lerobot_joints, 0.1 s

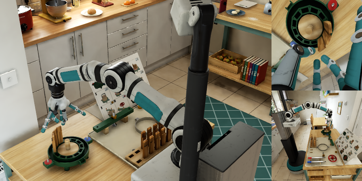R joints -7 63 51 0 66 15, 777 94 199, 1 0 -100, 99 -13 1, 22, tips 0 -19 147, 112 -36 129, 11 16 147, -11 16 147, -112 -36 130. Torso joints 864. Base. Camera -494 864 1251, 60 -61 -52, -72 -70 0
{"j1.pos": -7.4, "j2.pos": 62.5, "j3.pos": 51.1, "j4.pos": 0.0, "j5.pos": 65.9, "j6.pos": 14.9, "grip.pos": 14, "thumb_x.pos": 0.0, "thumb_y.pos": -18.9, "thumb_z.pos": 146.7, "index_x.pos": 112.4, "index_y.pos": -36.5, "index_z.pos": 129.4, "middle_x.pos": 11.3, "middle_y.pos": 15.6, "middle_z.pos": 146.9, "ring_x.pos": -11.0, "ring_y.pos": 15.5, "ring_z.pos": 146.6, "little_x.pos": -111.9, "little_y.pos": -36.3, "little_z.pos": 129.9, "t1.pos": 863.6, "forward.pos": 0.0, "left.pos": 0.0, "turn_left.pos": 0.0}

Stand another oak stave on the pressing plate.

{"j1.pos": -5.2, "j2.pos": 52.7, "j3.pos": 64.5, "j4.pos": -0.1, "j5.pos": 62.4, "j6.pos": 30.3, "grip.pos": 14, "thumb_x.pos": 0.0, "thumb_y.pos": -19.6, "thumb_z.pos": 146.4, "index_x.pos": 112.5, "index_y.pos": -36.4, "index_z.pos": 129.5, "middle_x.pos": 11.4, "middle_y.pos": 15.2, "middle_z.pos": 147.2, "ring_x.pos": -11.5, "ring_y.pos": 15.3, "ring_z.pos": 147.2, "little_x.pos": -112.9, "little_y.pos": -36.9, "little_z.pos": 128.9, "t1.pos": 863.5, "forward.pos": -0.1, "left.pos": -0.1, "turn_left.pos": 0.0}
